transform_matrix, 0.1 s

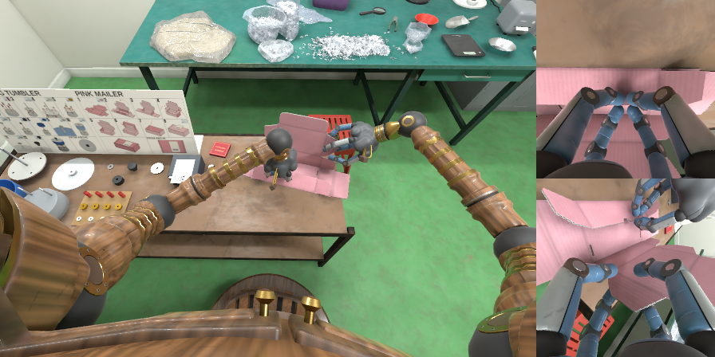R 710 -156 131, 9 73 -68, 84 30 44, 43, tips 0 -31 179, 31 0 179, 0 31 178, -32 0 179. L 638 32 47, 27 -3 -96, -59 78 -19, 14, tips 0 16 177, 15 0 176, -1 -18 179, -18 -1 179. Base. Camera 103 8 857, 51 7 -85, 14 -99 0
right matrix: -0.528 0.844 0.091 0.710 0.611 0.304 0.731 -0.156 0.590 0.441 -0.676 0.131; gripper: 0.043; thumb: 0.000 -0.031 0.179; index: 0.031 0.000 0.179; middle: 0.000 0.031 0.178; ring: -0.032 0.000 0.179
left matrix: -0.758 -0.593 0.273 0.638 -0.623 0.781 -0.032 0.032 -0.194 -0.195 -0.961 0.047; gripper: 0.014; thumb: 0.000 0.016 0.177; index: 0.015 0.000 0.176; middle: -0.001 -0.018 0.179; ring: -0.018 -0.001 0.179
base: 0.000 0.000 0.000

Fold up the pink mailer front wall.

right matrix: -0.589 0.803 0.087 0.700 0.582 0.347 0.736 -0.155 0.561 0.484 -0.672 0.132; index: 0.032 0.000 0.179; middle: 0.002 0.031 0.178; ring: -0.031 -0.001 0.178
left matrix: -0.758 -0.593 0.272 0.637 -0.623 0.781 -0.032 0.032 -0.194 -0.193 -0.962 0.042; gripper: 0.017; thumb: 0.000 0.018 0.178; index: 0.019 0.000 0.179; middle: 0.000 -0.018 0.179; ring: -0.017 0.000 0.178
